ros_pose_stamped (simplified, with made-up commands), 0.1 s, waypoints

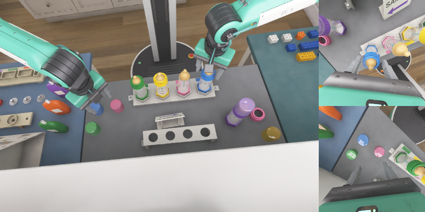R 528 -254 147, -1 0 -100, -72 69 1, 65. L 453 136 137, 1 -1 -100, -59 -81 0, 65. Base. Camera 792 -22 672, -39 -5 -92, 9 99 -9
right_pose: {position: {x: 0.5279, y: -0.2542, z: 0.1471}, orientation: {x: 0.392, y: -0.920, z: -0.003, w: 0.004}}
right_gripper: {position: 0.0650}
left_pose: {position: {x: 0.4533, y: 0.1357, z: 0.1370}, orientation: {x: 0.950, y: -0.311, z: 0.005, w: 0.002}}
left_gripper: {position: 0.0646}
base: {forward: 0.0000, left: 0.0000, turn_left: 0.000}

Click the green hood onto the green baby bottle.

right_pose: {position: {x: 0.5528, y: -0.2959, z: 0.1234}, orientation: {x: 0.657, y: -0.753, z: -0.002, w: 0.001}}
left_pose: {position: {x: 0.4535, y: 0.1353, z: 0.1360}, orientation: {x: 0.998, y: -0.068, z: 0.003, w: 0.002}}
base: {forward: -0.0002, left: 0.0003, turn_left: 0.000}
